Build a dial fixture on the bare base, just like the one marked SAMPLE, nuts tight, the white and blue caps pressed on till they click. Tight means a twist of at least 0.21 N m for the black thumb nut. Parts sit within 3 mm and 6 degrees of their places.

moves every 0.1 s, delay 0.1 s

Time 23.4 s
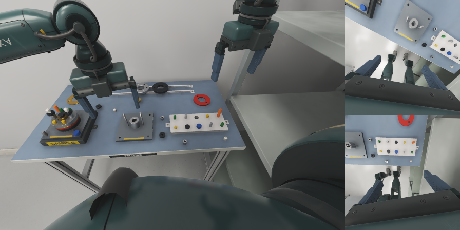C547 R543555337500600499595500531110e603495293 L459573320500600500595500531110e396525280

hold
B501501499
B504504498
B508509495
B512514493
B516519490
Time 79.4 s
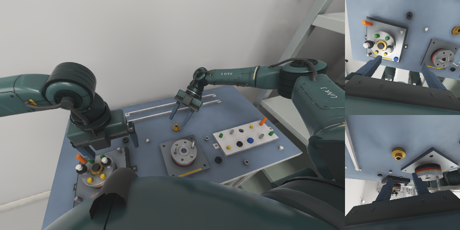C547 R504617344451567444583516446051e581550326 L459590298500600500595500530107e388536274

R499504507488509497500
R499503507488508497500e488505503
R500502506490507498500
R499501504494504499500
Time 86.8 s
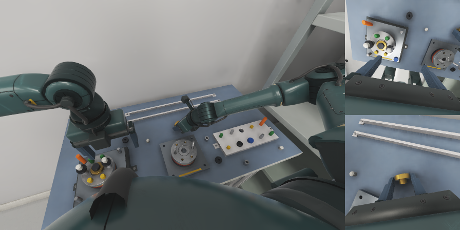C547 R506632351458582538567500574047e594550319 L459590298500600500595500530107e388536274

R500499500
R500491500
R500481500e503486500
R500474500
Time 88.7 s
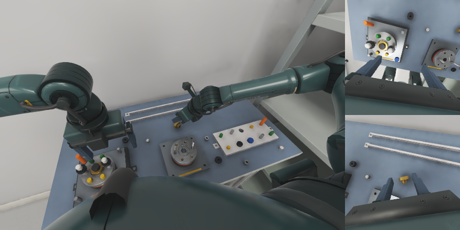C547 R506616351460584537571503571050e597541318 L456590297500600500595500531107e386536273

R499501500490514501500 L483500494
R500501500490514501500 L488500496
R500501500490514501500 L492500498
R500501500490514500500 L496501499
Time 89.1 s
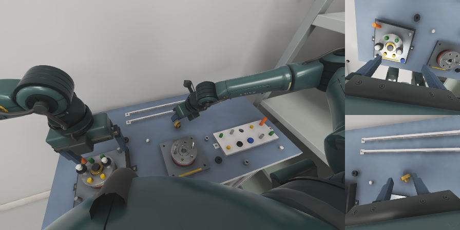C547 R506617351465588532583514553050e594541319 L450590295500600500595500530107e381536267

R500501500490514500500
R500501500491515500500
R500501500491515499500e491496506 L500500500
R500501500491515499500
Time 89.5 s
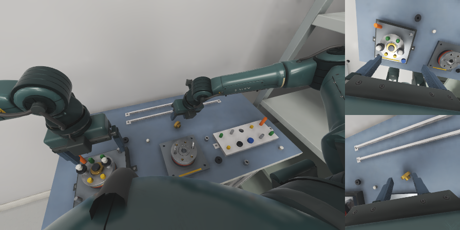C547 R506617351472592526593520532050e592541321 L449590295500600500595500530107e380536266

R500500500491515499500
R500501500492516499500 L500499500
R500501500492516499500
R500501500492516499500
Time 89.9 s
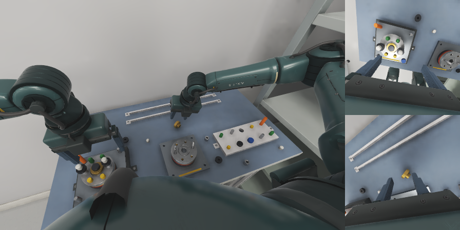C547 R506617351478596520598521508050e588539323 L449589295500600500595500530107e380536266

R500500500492516498500
R500500500493516497500
R499500500493516497500
R500501500493517497500
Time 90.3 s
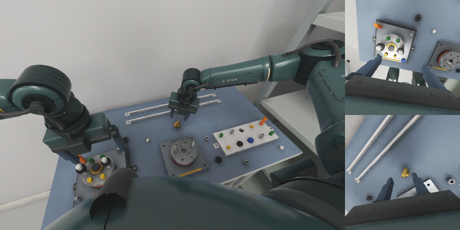C547 R506617351485598513597517483050e584540325 L449589295500600500595500530107e380536266

R500501500494517497500
R500500500494517497500
R500500500494517497500
R500500500494518496500
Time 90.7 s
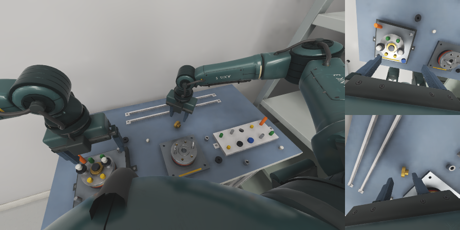C547 R506617351492599507590510458050e580540327 L449589295500600500595500530107e380536266

R500500500495518496500
R500500500495518495500
R500501499495517495500e488496504
R500501499495517495500
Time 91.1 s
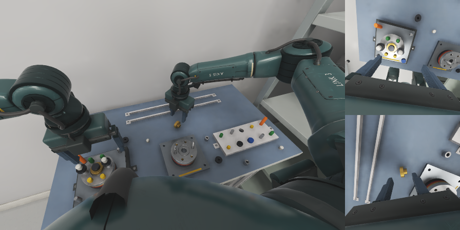C547 R506617351500600500576500436050e576540328 L449589295500600500595500530107e380536266

R500500500496518495500
R500500500496518494500
R500499500497517494500
R500500500497517494500
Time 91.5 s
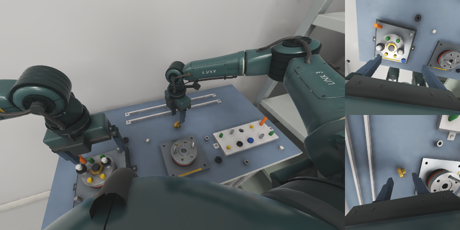C547 R506618351507600493557491419050e571540330 L449590295500600500595500530107e380536266

R500500500497517494500
R500500500497517493500
R500500500498516493500
R500500500498516493500
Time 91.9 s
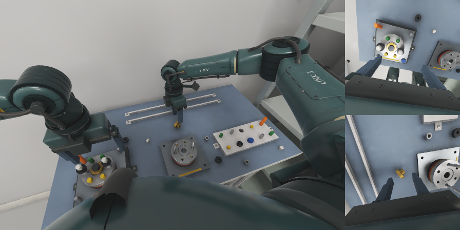C547 R506617351514598487534483408050e566540331 L449590295500600500595500530107e380536266

R500500500499516493500
R500500500499516492500
R500500500499516492500
R500499500499516492500
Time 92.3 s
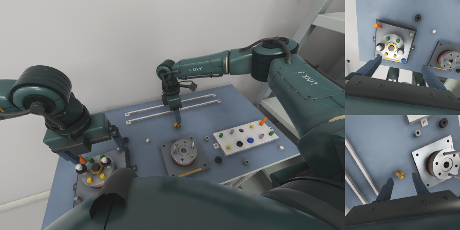C547 R506617351521596481510478403050e560540332 L449590295500600500595500530107e380536266

R500499500500516492500
R500499500500515491500
R500500500500515491500
R500500500500515491500
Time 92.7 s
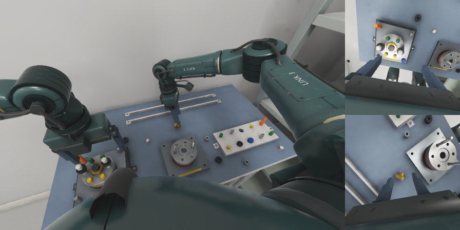C547 R506617351528593475485478404050e555541332 L449590295500600500595500530107e380536266

R500499499501515491500
R500499500501514491500
R500500500501514491500
R500500500501514491500
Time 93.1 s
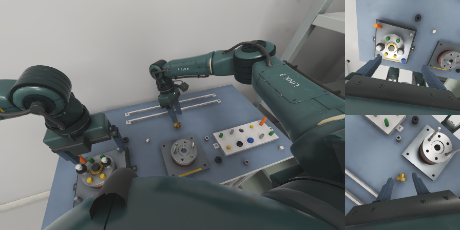C547 R506617351534589469462483409050e550542332 L449590295500600500595500530107e380536266

R499499500502514490500
R499499500502513490500
R500499500502513490500
R500500500502512491500
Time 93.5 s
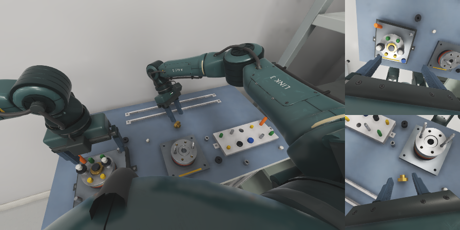C547 R506616351539585464443492419050e544544332 L449590295500600500595500530107e380536266

R500500500502510492500
R500499500501506495500
hold
R500500500
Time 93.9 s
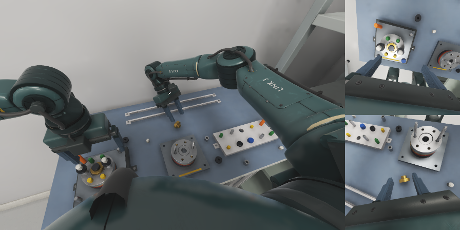C547 R506616351543581461433499426050e540545331 L449590295500600500595500530107e380536266

hold
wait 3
R502508497
R504515494
R504517495
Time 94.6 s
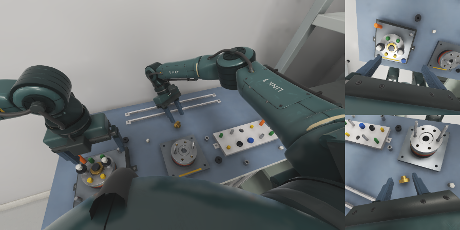C547 R506618350543581461433499426050e540546331 L449590295500600500595500530107e380536266

R501513499
R500512500
R500512500
R500512500
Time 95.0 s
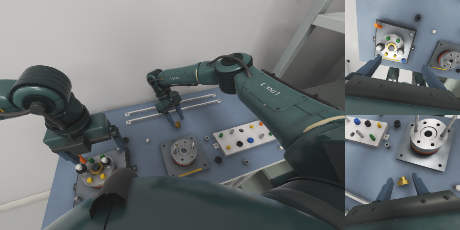C547 R507624349543581460433499426050e540549331 L449590295500600500595500530107e380536266

R500512500
R500512500
R500511501
R500507500
